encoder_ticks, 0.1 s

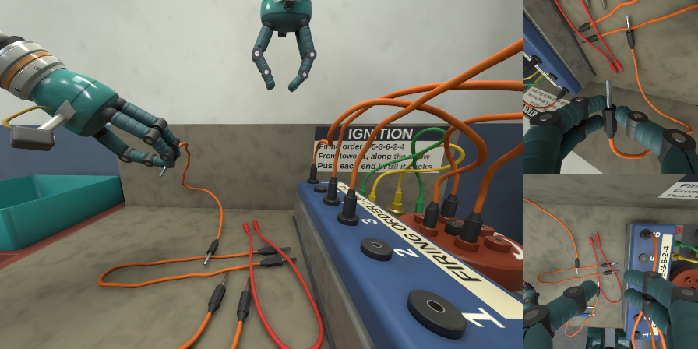R joints 122 37 -81 54 -71 101 -43, 569 -75 1169, 5 2 -100, -4 -100 -2, 28, tips 0 -23 145, 12 22 147, -12 22 147. L joints 54 66 -28 118 83 -60 -54, 504 135 1029, 42 -61 -66, 44 78 -44, 9, tips 0 13 145, 12 -12 146, -12 -14 146. Torso joints 470. Base. Head -4 13. Camera 201 -7 1072, 97 -7 -23, -7 -100 0
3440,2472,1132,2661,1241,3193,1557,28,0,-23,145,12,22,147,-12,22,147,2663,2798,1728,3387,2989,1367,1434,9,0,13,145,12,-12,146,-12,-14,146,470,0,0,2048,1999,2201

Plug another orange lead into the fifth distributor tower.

3427,2497,1164,2788,1214,3121,1451,28,0,-23,145,12,22,146,-12,22,147,2622,2764,1728,3408,2930,1479,1254,0,0,5,142,12,-4,143,-12,-9,144,470,0,0,2048,1999,2201
